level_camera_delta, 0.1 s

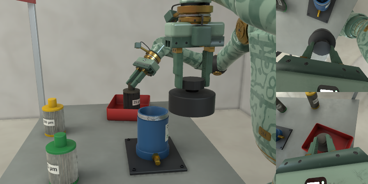R -27 260 1056, -62 68 -39, -54 0 84, 26. L 113 131 549, 1 100 -2, 98 0 22, 50. Base. Camera 386, 0 27 96, 100 1 0

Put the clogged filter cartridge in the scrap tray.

R500502500501499499528 L500499500500500500488 B500500500
